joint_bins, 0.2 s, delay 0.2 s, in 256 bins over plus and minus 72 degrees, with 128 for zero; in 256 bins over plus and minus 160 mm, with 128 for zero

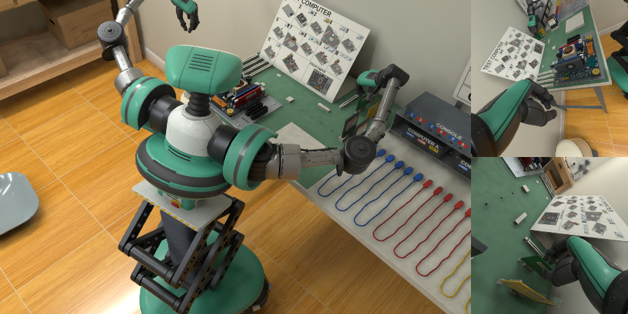R joints 103 57 -69 67 112 -72 -74, 674 -331 927, 35 -3 -94, 24 97 6, 16, tips 15 31 125, 24 62 126, 6 62 125, -10 40 66, -21 39 59. L joints -31 117 61 64 138 -95 -70, 544 403 1023, 0 1 -100, -26 97 1, 6, tips 15 -37 125, 23 -57 126, 6 -57 125, -10 -40 66, -21 -39 60. Torso joints 127. Base. Camera -629 -651 1964, 55 39 -74, 57 -82 -1

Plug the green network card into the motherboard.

128 128 128 128 128 128 128 5 128 129 128 128 126 128 128 126 128 128 128 128 128 128 128 128 128 128 128 128 128 128 15 128 128 128 128 128 128 128 128 128 128 128 128 128 128 128 128 128 128 128
